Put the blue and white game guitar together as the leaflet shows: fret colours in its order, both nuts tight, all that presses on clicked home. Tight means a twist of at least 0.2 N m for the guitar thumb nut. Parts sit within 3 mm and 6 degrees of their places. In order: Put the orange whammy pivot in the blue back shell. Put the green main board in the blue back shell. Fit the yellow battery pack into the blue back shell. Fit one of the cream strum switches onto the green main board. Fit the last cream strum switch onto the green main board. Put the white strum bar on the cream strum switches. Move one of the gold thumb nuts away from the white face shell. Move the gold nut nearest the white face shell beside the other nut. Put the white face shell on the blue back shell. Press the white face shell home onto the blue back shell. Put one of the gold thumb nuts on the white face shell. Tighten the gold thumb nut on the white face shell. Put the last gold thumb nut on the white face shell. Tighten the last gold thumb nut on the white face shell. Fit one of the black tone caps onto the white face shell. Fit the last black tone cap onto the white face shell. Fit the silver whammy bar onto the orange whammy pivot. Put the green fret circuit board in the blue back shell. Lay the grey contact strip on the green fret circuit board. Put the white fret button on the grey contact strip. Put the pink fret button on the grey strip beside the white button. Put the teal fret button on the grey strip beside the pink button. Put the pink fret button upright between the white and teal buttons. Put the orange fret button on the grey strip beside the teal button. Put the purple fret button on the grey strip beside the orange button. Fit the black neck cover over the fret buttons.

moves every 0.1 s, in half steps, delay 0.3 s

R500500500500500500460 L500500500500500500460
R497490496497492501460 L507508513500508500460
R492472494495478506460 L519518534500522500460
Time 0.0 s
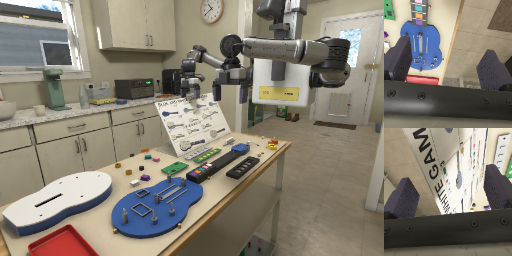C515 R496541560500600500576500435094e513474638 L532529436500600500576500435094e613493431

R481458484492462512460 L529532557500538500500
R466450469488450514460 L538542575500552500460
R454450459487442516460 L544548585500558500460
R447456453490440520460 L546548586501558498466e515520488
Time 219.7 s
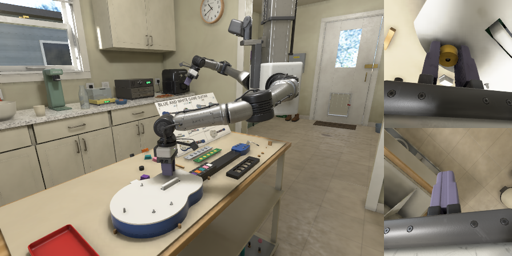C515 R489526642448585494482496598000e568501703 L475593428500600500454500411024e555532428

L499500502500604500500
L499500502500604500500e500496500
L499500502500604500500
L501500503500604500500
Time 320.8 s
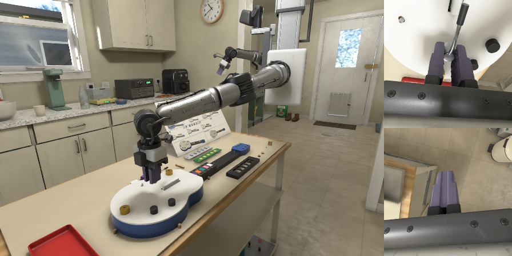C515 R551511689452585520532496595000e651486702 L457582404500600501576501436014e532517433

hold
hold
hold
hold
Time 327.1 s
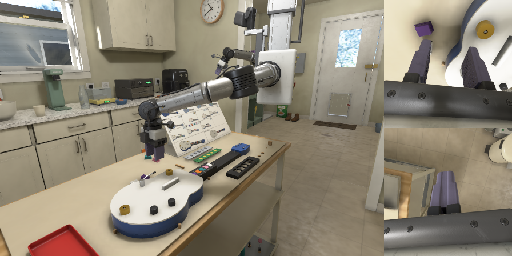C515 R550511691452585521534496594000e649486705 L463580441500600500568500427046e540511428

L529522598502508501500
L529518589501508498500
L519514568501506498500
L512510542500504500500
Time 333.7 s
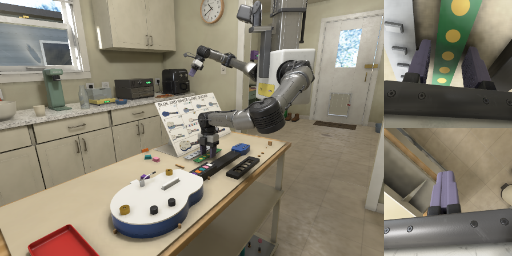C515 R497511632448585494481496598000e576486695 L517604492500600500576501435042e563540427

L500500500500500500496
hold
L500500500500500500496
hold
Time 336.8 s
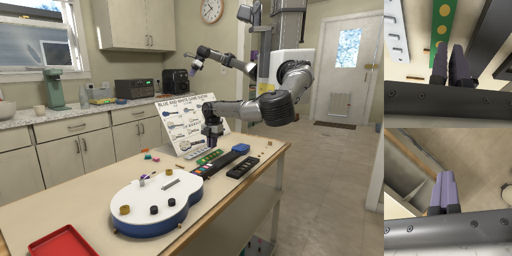C515 R497511633448585494481496598000e576486695 L521590486500600500576500435021e568532420

hold
hold
L500500500500506500500
L500502500500514500500
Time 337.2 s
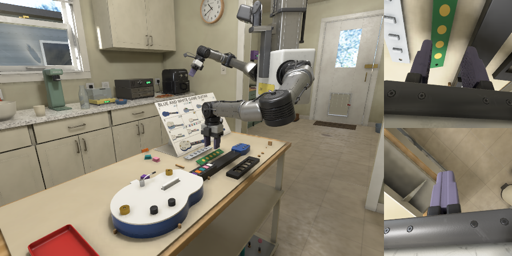C515 R497511633448585494481496598000e576486695 L521590486500600500576500435043e568532420

L499504502500524500500
L498506504500530500500
L498506504500534500500
L499504502500536500500
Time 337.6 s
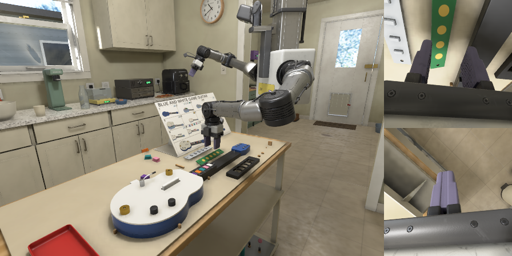C515 R497511632448585494481496598000e576486695 L521591486500600500571500430043e568532420

L499504502500536500500
L498506504500534500500
L498506504500534500500
L499506502500536500500
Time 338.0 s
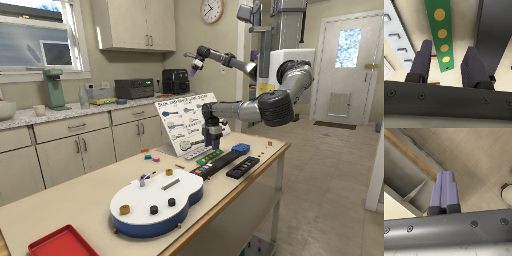C515 R497511632448585494481496598000e576486695 L521592486500600500547500412043e567533421

L499506502500536500500
L499506502500534500500e495492502
L498504504500534500500
L498504504500536500500
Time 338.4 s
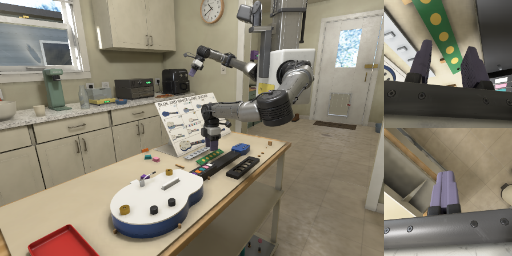C515 R497511632448585494481496598000e576486695 L520593487500600500522500402043e567533421

L498506504500536500500
L499506502499534502500
L499504502499534502500
L499504502500536500500
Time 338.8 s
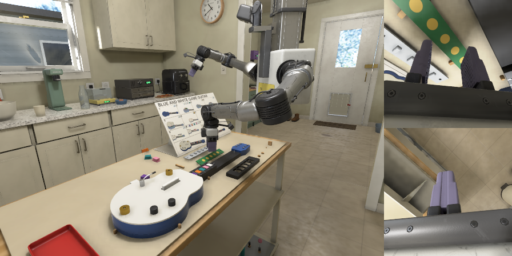C515 R497511632448585494481496598000e576486695 L520594488500600500498500400043e566532422

L499506502500536500500
L499506502500534500500
L499506502500534500500
L499506502500536500500
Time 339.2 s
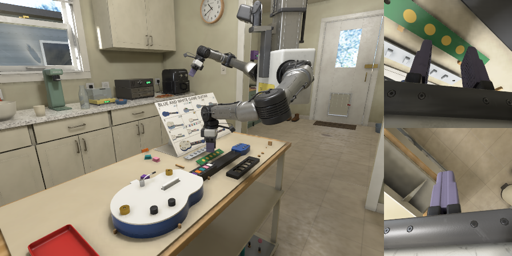C515 R497511632448585494481496598000e576486695 L520595488500600500472500404043e565532422

L499506502500536500500
L499506502500534500500e495492502
L499506502500534500500
L499506502500536500500
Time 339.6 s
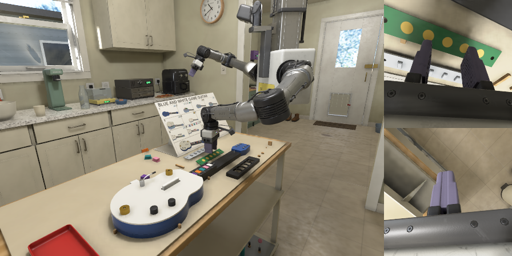C515 R497511633448585494481496598000e576486695 L520597488500600500444500417043e564531423

L500506500500536500500
L500506500500534500500
L499506502500534500500
L499506502500534500500
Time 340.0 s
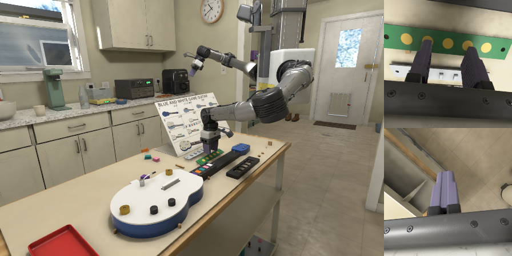C515 R497511633448585494481496598000e576486695 L519598489500600500424500435043e563530423

L499506502500536500500
L500506500500536500500
L500506500500534500500
L500506500500534500500
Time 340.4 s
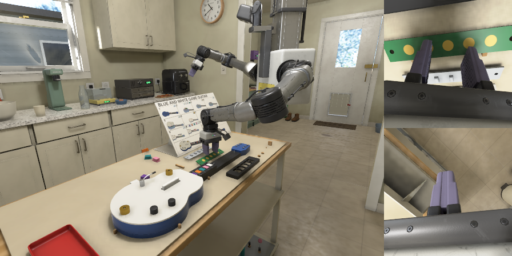C515 R497511633448585494481496598000e576486695 L519600489500600500409500458043e563530424

L500506500500536500500e494494504
L500506500500536500500
L500506500500534500500
L500506500500534500500
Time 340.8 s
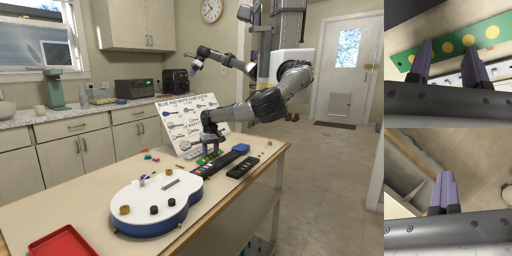C515 R497511633448585494481496598000e576486695 L519601489500600500401500483043e562530424

L500506500500534500500
L500506500500536500500
L500506500500536500500
L500506500500534500500
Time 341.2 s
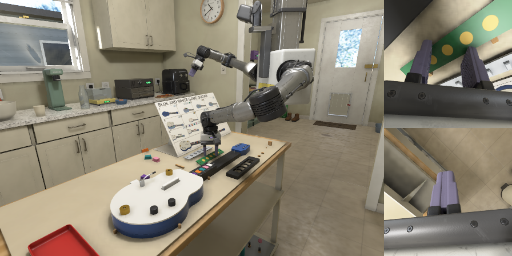C515 R497511633448585494481496598000e576486695 L519602489500600500400500507043e562529424

L500508500500534500500
L501510503500536500500e494494504
L504512502500536500500
L504516500498536499500
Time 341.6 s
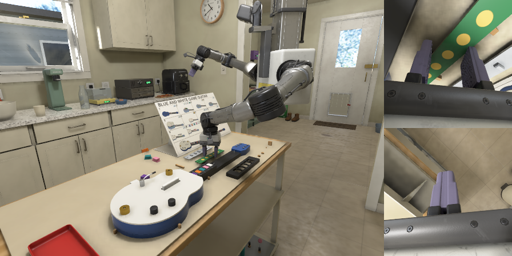C515 R497511632448585494481496598000e576486695 L519603489500600500407500536043e561529425

L506518501499532497500
L505518503501526498500
L505516503501516498500
hold
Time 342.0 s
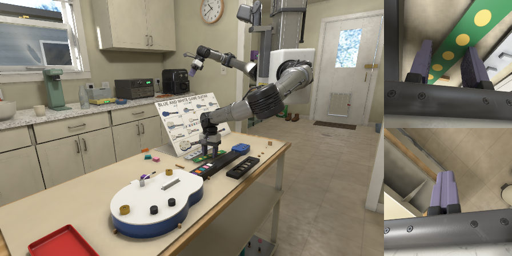C515 R497511632448585494481496598000e576486695 L518604489499600500419500559043e560528425

hold
hold
L500498500
L502500501500500500496
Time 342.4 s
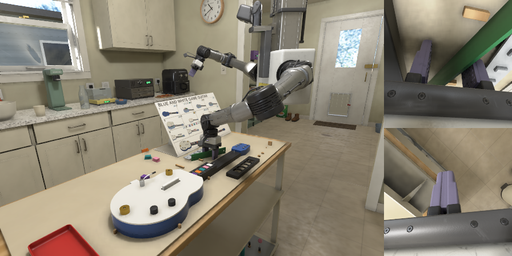C515 R497511633448585494481496598000e576486695 L519606489500600500424500565043e560528426

L499500502500508500500
L496498503500518500500
L496498504500526500496
L497500505500530500500
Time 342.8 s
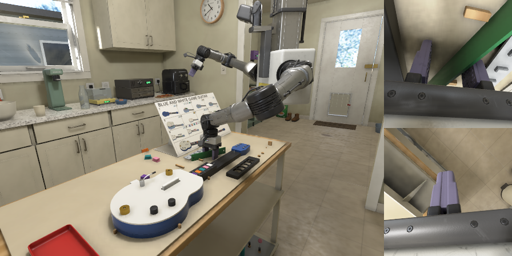C515 R497511633448585494481496598000e576486695 L519606489500600500424500565043e560528426

L497500505500530500496
L497500505500532500500
L497500505500528500496
L498500504500520500500
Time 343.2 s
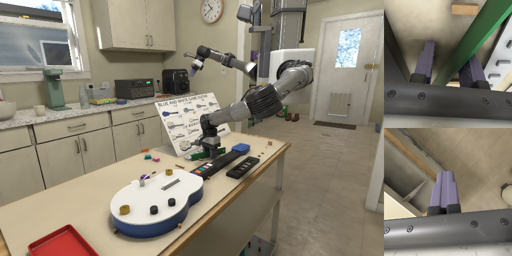C515 R497511633448585494481496598000e576486695 L519605490500600500439500579032e559528427

L499498502500512500496
hold
L499500502500500500496
L499500502500500500500
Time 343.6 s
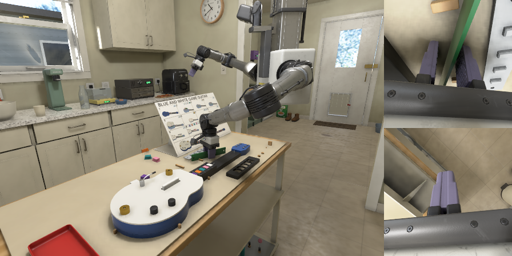C515 R497511633448585494481496598000e576486695 L518605491500600500455500589024e558527427

L500500500500500500496
hold
L500500500500500500496
hold
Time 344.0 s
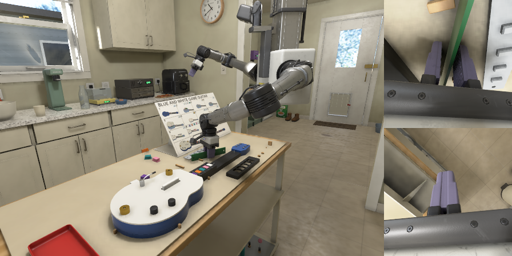C515 R497511633448585494481496598000e576486695 L518605491500600500455500589016e558527427

L500500500500500500497
hold
L500500500500500500497
hold
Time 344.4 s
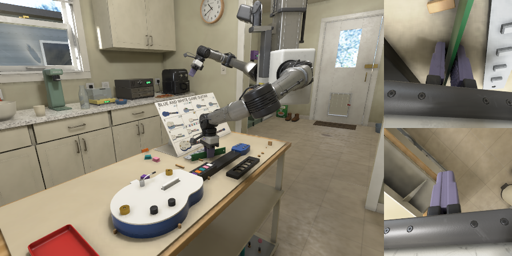C515 R497511633448585494481496598000e576486695 L518605491500600500455500589008e558527427

hold
L500500500500500500497
hold
L500498500
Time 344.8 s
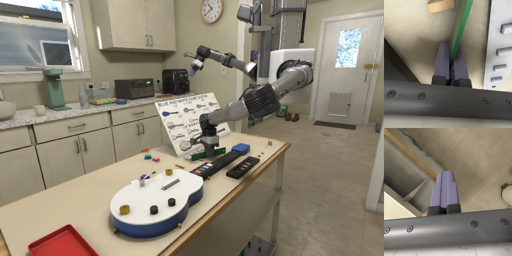C515 R497511633448585494481496598000e576486695 L518605491500600500455500589003e558527427

L500494500500500500505
L498488499
L498484499
L500484500502496501500e499486497
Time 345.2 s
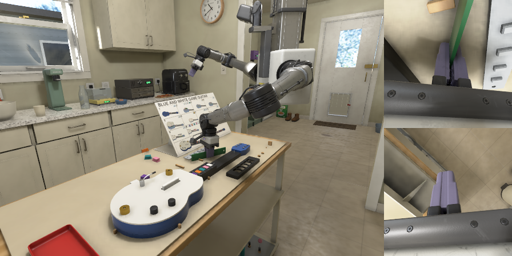C515 R497511633448585494481496598000e576486695 L518605491500600500455500589003e558527427

L499488502504492502500
L496492504508484506500
L494496508512476511500
L494498508514472512500
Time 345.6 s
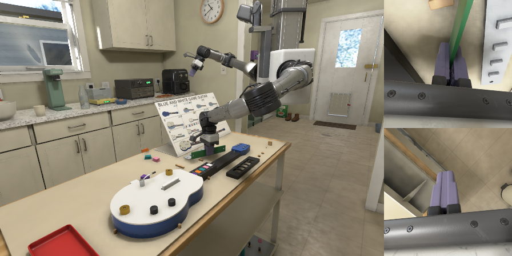C515 R497511633448585494481496598000e576486695 L518602491499600501453499588003e558525426

L494500508515472510500
L494500508513472509500
L493498505512474511500
L495500506511480510500
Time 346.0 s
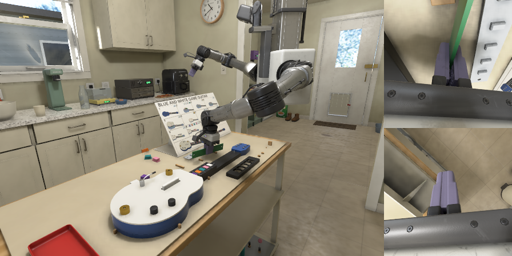C515 R497511632448585494481496598000e576486695 L516601493492599509439488578003e561527424

L496504503506486505500
L497508501504492502500
L497508501
L500508500
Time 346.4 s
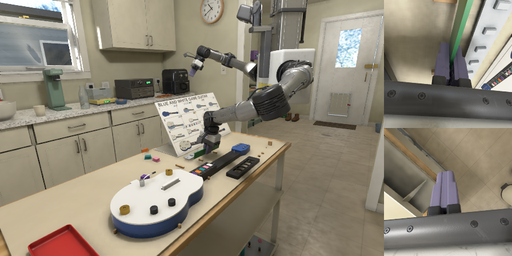C515 R497511632448585494481496598000e576486695 L515601494483597515427477565003e564529422

hold
L500502500
L500502500
hold
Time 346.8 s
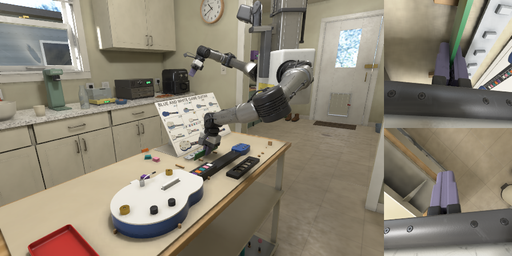C515 R497511633448585494481496598000e576486695 L515603494482597516426476563003e564530422

hold
L500500500500500500540
L500500500500500500540
L500500500500500500540
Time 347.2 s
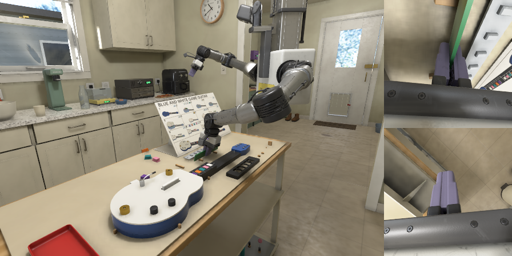C515 R497511633448585494481496598000e576486695 L515603494482597516426476563003e564530422

L500500500500500500540
hold
hold
hold
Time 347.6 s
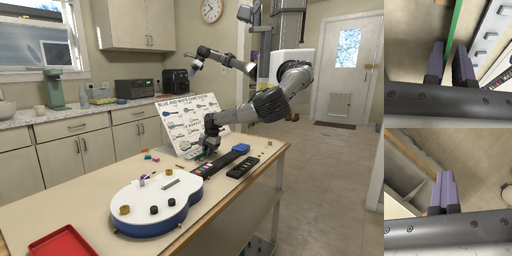C515 R497511632448585494481496598000e576486695 L515603494482597516426476563025e564530422

hold
hold
hold
hold
